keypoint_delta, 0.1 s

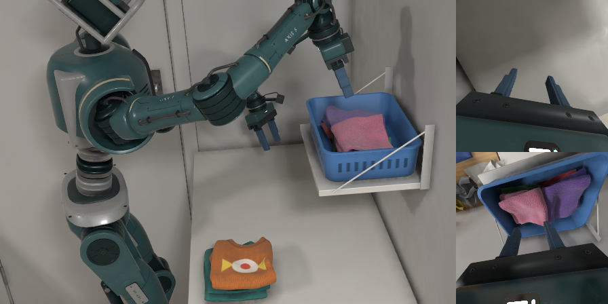R 219 567 1307, 33 94 -4, -1 4 100, 47. L 68 975 1838, 30 93 -20, -55 0 -84, 60. Base. Camera 1845, -4 48 88, 100 8 0

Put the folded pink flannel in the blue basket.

R449513484523497492520487539 L500500500 B500500500
